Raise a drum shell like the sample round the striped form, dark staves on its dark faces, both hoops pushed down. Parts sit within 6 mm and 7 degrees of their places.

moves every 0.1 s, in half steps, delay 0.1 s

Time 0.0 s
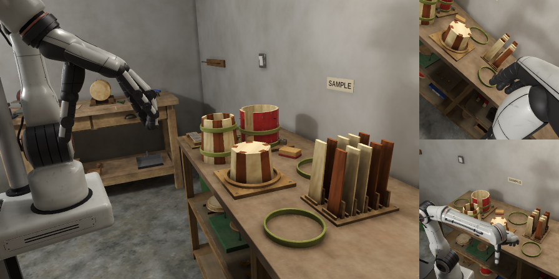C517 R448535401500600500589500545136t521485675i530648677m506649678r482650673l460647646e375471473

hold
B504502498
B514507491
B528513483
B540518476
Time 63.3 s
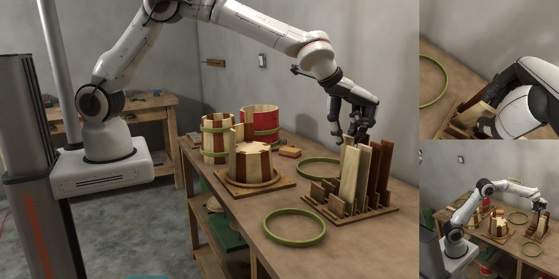C517 R598573471500600500596500529022t521545677i533588678m509588678r486557594l470555585e474470474

R498498502
Rt500504500i500498500m500496499
Rt500506500i500496500m500494499
Ri500496500m500494500
Rt500505500i500495500m500495500
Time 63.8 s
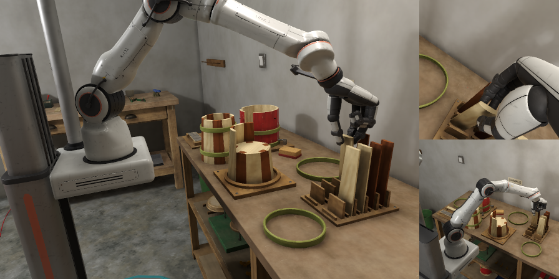C517 R598573471500600500596500529016t521548677i533586678m509585678r486557594l470555585e474470474

Rt500505500i500495500m500495500
Rt500505500i500495500m500494500
Rt500502500i500499500m500499500
Rt500507497i499498499m499498498r500500498l500500499
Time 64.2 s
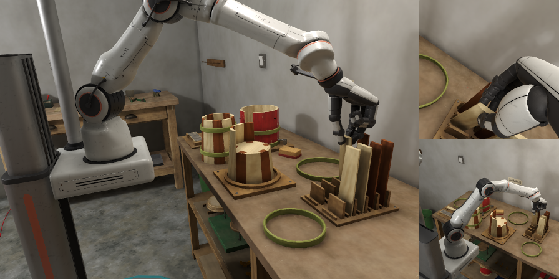C517 R598573471500600500596500529008t521551678i534581678m509580679r486557594l470555585e474470474

Rt501513495i499496498m499496497r500500496l501500496
Rt501515494i499494497m499493496r500500496
R498494500t502514496i499494498r500500496l501501496
R498478500r500500496l501501496
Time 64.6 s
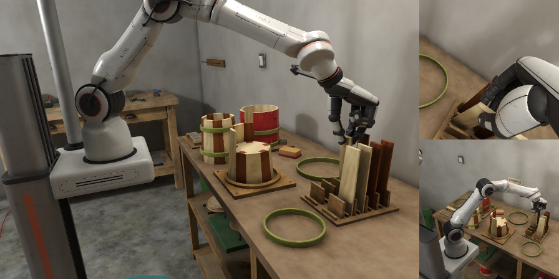C517 R598573471500600500596500529006t521553676i534581678m509580678r486557591l470555581e474470474

R498456500t501513496r500500496
R494434500i499493498r500501496l500501497
R488424500r500501496l500501497
R470444495498496500500
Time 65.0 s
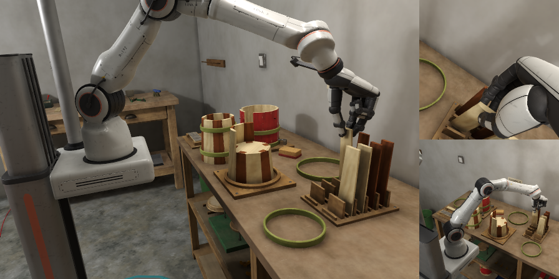C517 R598565471500600500596500529006t521554676i534581678m509580678r486557586l470557577e471468474

R452474494498490500500r499501496l500501497
R452492504500476502500
R463496519500462502500
R473502531500452504500r500502498l500501499
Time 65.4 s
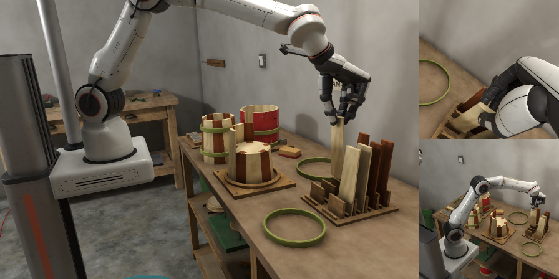C517 R590557471501600499592500538006t521553676i534581678m509580678r486558582l470558574e465463475

R477502537502446504500
R479500539502444502500
R479500537502444502500r499502499
R477500539500444502500
